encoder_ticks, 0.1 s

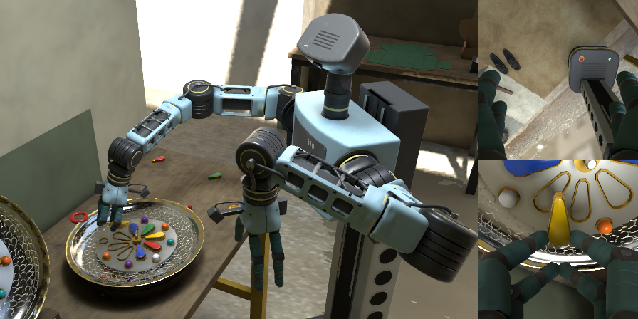R joints 93 25 -102 71 81 -68 -41, 638 -128 129, 34 0 -94, -2 100 -1, 18, tips 19 -16 131, 19 18 131, -19 7 127, -19 -6 127. L joints 161 75 -131 118 118 -107 131, 353 325 333, 0 0 -100, 0 -100 0, 112, tips 19 66 131, 19 -66 131, -19 -66 131, -19 66 131. Torso joints 683. Base. Camera 567 944 919, -24 -83 -50, -96 27 1
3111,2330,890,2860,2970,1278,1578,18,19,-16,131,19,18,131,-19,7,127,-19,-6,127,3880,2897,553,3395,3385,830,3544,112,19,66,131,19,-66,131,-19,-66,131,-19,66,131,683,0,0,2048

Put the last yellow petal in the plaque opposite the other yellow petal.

3075,2270,894,2800,2961,1310,1549,3,19,-5,127,19,2,125,-19,3,126,-19,-2,125,3880,2898,553,3396,3386,830,3545,112,19,66,131,19,-66,131,-19,-66,131,-19,66,131,683,0,0,2048
